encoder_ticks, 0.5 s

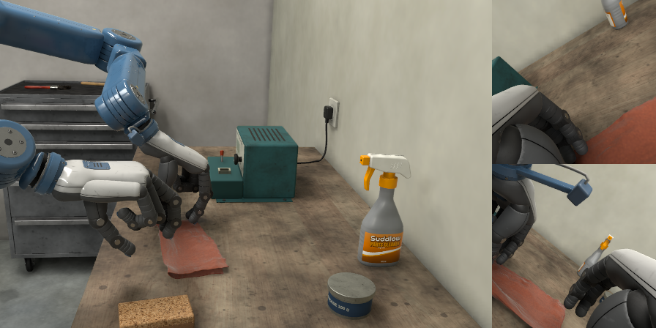R joints 22 42 -48 135 5 -65 48, 616 -75 87, 37 17 -91, 86 32 41, 50, tips 21 30 177, 34 102 178, 9 102 178, -14 57 94, -30 55 84. L joints 73 41 -95 120 34 -91 105, 661 141 35, 0 -2 -100, -93 -37 1, 14, tips 21 -49 177, 34 -84 178, 9 -84 178, -14 -57 94, -31 -56 85. Torso joints 468. Camera 762 -856 469, 3 95 -30, 100 -2 4
2300,2525,1507,3582,2107,1311,2600,50,21,30,177,34,102,178,9,102,178,-14,57,94,-30,55,84,2878,2513,965,3411,2439,1017,3246,14,21,-49,177,34,-84,178,9,-84,178,-14,-57,94,-31,-56,85,468

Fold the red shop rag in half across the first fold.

2300,2525,1507,3582,2107,1312,2600,50,21,31,177,34,102,179,9,101,178,-14,57,94,-29,55,84,2865,2512,961,3403,2424,1024,3251,14,21,-48,177,34,-84,178,9,-84,178,-15,-57,94,-30,-56,85,468
